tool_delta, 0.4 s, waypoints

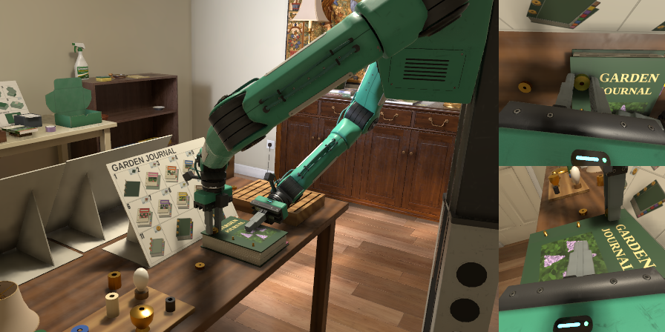R 17 552 1205, -62 31 -72, -76 1 65, 0. L -88 546 1181, 1 100 1, 67 -1 74, 24. Base. Camera 612, 1 29 96, 100 -3 0

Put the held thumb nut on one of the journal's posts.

R483499502500494500501 L501497503500500500514 B500500501
